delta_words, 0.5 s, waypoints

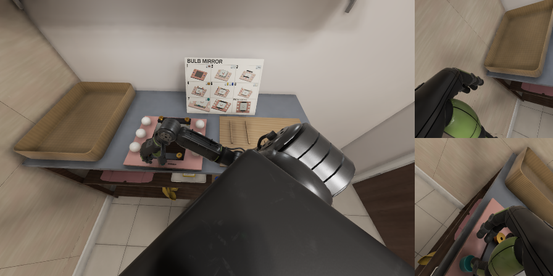R -235 569 279, -1 100 0, -100 -1 -4, 31, tips 15 24 124, 24 70 125, 6 70 125, -10 40 66, -21 39 60. L -489 170 41, 0 100 0, 70 0 -72, 96, tips 15 12 123, 21 -106 124, 4 -106 125, -13 -107 122, -28 -104 102. Base. Head -44 55. Camera 621, 0 82 57, 100 0 0

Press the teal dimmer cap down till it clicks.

R left 2 up 13 away 1 tipaway 0 close 1t500501501i500500500m500500500r500500499l500500500 L left 4 down 2 away 4 tipaway 0 B500500500 E501500
